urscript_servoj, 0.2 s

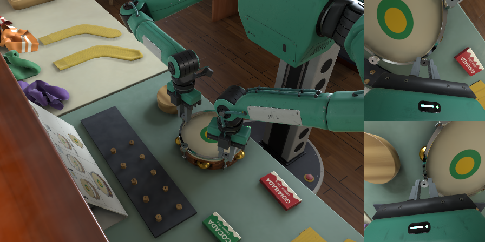R joints 72 21 -84 107 -107 94 78, 489 -5 70, 0 1 -100, -12 99 1, 21. L joints 102 45 -120 119 88 -67 -79, 487 205 71, -1 0 -100, -48 88 0, 21. Torso joints 593. Base. Camera 967 675 877, -40 -58 -71, -82 58 -1
servoj([1.2541, 0.3629, -1.4622, 1.8742, -1.8615, 1.6445, 1.3579]) # right
rq_move(207) # right
servoj([1.7870, 0.7905, -2.0979, 2.0763, 1.5289, -1.1728, -1.3854]) # left
rq_move(206) # left
set_torso([0.593])
set_base([0.000, 0.000, 0.0000])

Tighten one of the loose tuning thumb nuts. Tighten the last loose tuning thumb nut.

servoj([1.2103, 0.3620, -1.4118, 1.8760, -1.8870, 1.6824, 1.8470]) # right
rq_move(229) # right
servoj([1.7955, 0.7896, -2.1083, 2.0777, 1.5297, -1.1612, -1.8900]) # left
rq_move(229) # left
set_torso([0.591])
set_base([0.000, 0.000, 0.0002])
